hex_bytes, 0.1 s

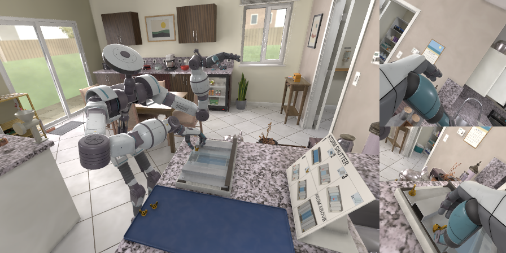R 16 653 1052, 21 98 6, 93 -22 28, 40, tips 21 28 153, 33 88 155, 9 89 154. L 246 168 1245, 56 24 -80, -82 33 -47, 119, tips 21 14 152, 30 -130 154, 6 -130 154. Base. Camera 731, -2 44 90, 100 5 0

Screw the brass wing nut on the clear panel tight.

80F7ED81882882A758D0B8018288008007CE8008007D1800800800800800800800000800800800800800800800800800800800800
